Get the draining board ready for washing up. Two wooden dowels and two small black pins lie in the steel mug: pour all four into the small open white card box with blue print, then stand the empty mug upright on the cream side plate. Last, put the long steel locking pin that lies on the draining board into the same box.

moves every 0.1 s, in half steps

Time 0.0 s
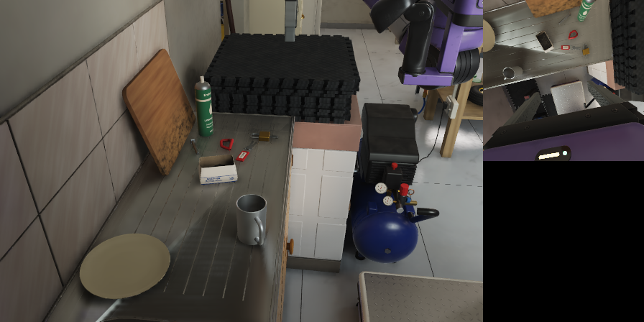C532 R532582533500600500515500599110e585553585

R503500497
R499506493e507502505
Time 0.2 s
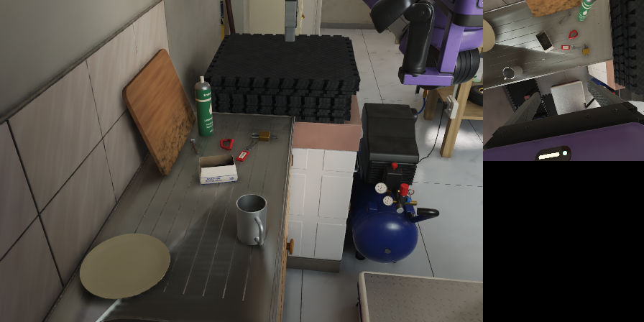C532 R532582532500600500514500599110e585553585

R493516485e511492501
R482532473500504500500e500496497
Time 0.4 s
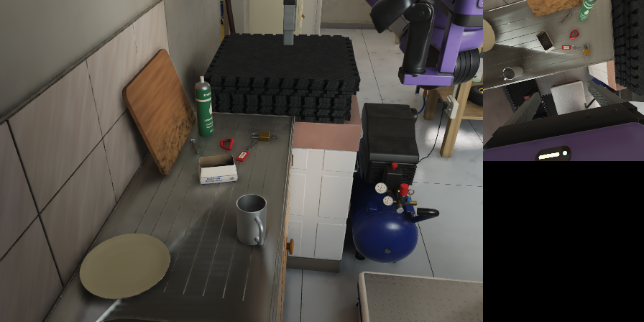C532 R530586530500600500516500599110e585551583

R471550462500508500500e478512495
R457566452501514502500
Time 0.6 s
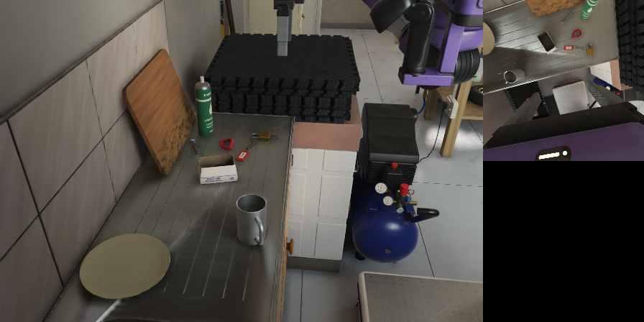C532 R527591526501600500519500598110e583551583

R447580443501522502500
R441586440498526501500
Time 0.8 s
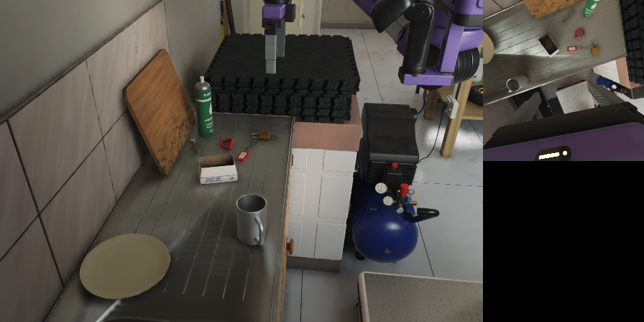C532 R520601520501600501528499596110e577553580

R437586441498528501500
R437586441499528498500
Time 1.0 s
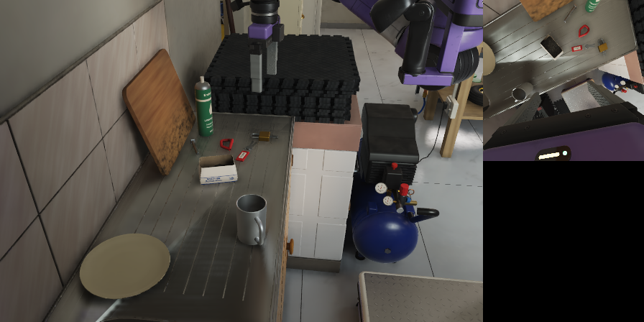C532 R513610514501600500538499592110e569556576

R440586438495528494500
R446584439487526482500
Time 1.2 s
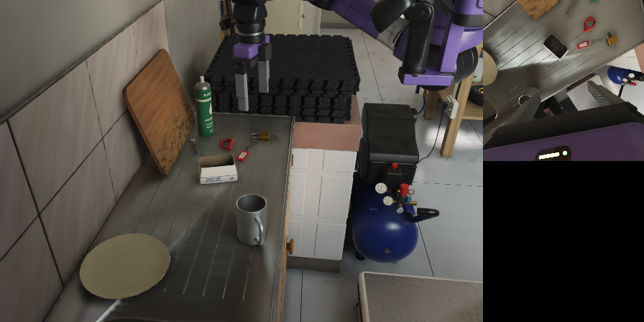C532 R507620507506600497548500588110e562561571

R451580439480526470500
R458572441475524464500
